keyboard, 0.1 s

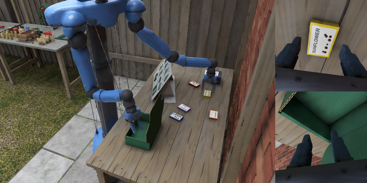R -37 933 943, 25 91 -34, 80 0 59, 39. L 531 1012 1451, -6 98 -16, 93 0 -36, 78. Base. Camera 1057, -2 57 82, 100 4 0

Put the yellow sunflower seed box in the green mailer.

L> f6 x3
